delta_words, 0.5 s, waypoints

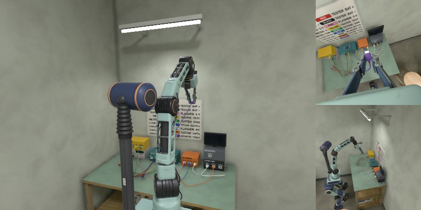R 220 172 1277, 20 85 48, 92 0 -40, 19. Base. Camera 1510, 0 15 99, 100 3 0

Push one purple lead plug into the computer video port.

R left 2 up 196 near 6 tipaway 31 tipright 13 close 19
